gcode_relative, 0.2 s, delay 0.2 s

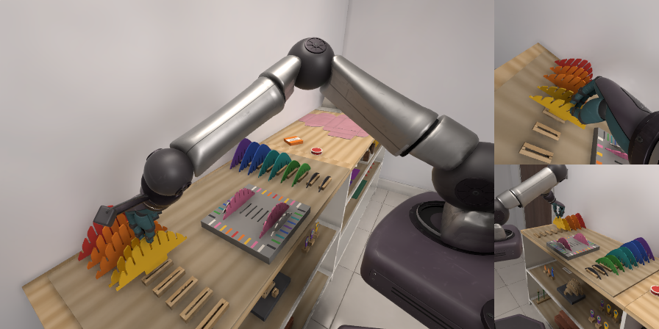R 484 448 132, 5 1 -100, 96 26 5, 0, tips 15 40 124, 23 53 125, 6 52 125, -10 41 57, -21 41 52. Base. Camera 14 503 524, 71 -52 -48, -61 -79 -5

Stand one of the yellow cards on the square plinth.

G91 G1 X5.5 Y-39.6 Z13.2 A0.0 B0.0 C0.5 S0.0
